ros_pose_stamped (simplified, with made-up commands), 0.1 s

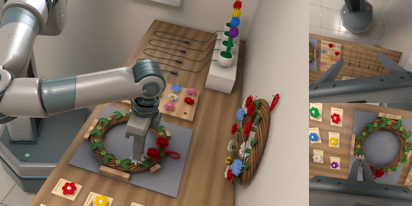R 420 -665 78, 0 0 -100, 35 94 0, 14. L 441 -10 313, 0 0 -100, 0 100 0, 128. Camera 346 -1194 728, 14 75 -65, 99 -8 12
right_pose: {position: {x: 0.4203, y: -0.6648, z: 0.0785}, orientation: {x: 0.176, y: 0.984, z: -0.002, w: 0.000}}
right_gripper: {position: 0.0143}
left_pose: {position: {x: 0.4413, y: -0.0105, z: 0.3127}, orientation: {x: 0.000, y: -1.000, z: -0.001, w: 0.001}}
left_gripper: {position: 0.1280}

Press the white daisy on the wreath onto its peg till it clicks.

right_pose: {position: {x: 0.4202, y: -0.6654, z: 0.0759}, orientation: {x: 0.175, y: 0.984, z: -0.003, w: 0.001}}
